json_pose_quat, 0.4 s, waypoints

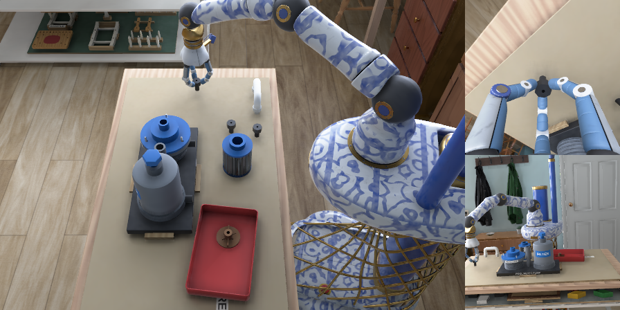R 641 -246 870, 1 0 -100, -58 81 -1, 23, tips 0 -19 146, 17 10 146, -18 10 146. Base. Camera 268 817 1874, 14 -60 -78, -97 -23 0
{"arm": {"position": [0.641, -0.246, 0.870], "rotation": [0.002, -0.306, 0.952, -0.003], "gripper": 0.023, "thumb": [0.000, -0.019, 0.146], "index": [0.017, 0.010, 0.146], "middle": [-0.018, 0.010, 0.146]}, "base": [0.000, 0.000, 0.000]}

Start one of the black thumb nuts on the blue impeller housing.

{"arm": {"position": [0.647, -0.193, 0.917], "rotation": [0.002, -0.433, 0.901, -0.002], "gripper": 0.007, "thumb": [0.000, -0.004, 0.139], "index": [-0.001, -0.001, 0.136], "middle": [0.000, 0.000, 0.136]}}
